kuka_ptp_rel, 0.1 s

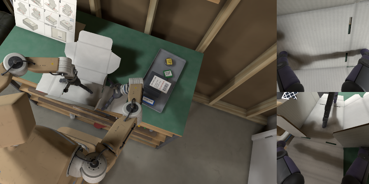R joints 75 18 -102 38 -59 59 101, 436 -123 14, -24 79 -56, 96 28 -2, 126, tips 0 -101 126, 0 103 128. L joints 91 -9 -113 61 -68 11 71, 422 45 -4, 0 -1 -100, 2 100 -1, 126, tips 0 102 126, 0 -101 129. Torso joints 488. Base. Camera 39 -370 1230, 37 3 -93, 32 -94 9

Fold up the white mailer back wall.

R: PTP_REL {A1 -5.58, A2 5.91, A3 10.31, A4 10.86, A5 1.25, A6 -8.74, A7 2.56}
L: PTP_REL {A1 -0.41, A2 -0.07, A3 -0.24, A4 -0.27, A5 0.30, A6 -0.15, A7 -0.12}
SET_torso({t1 3.0})
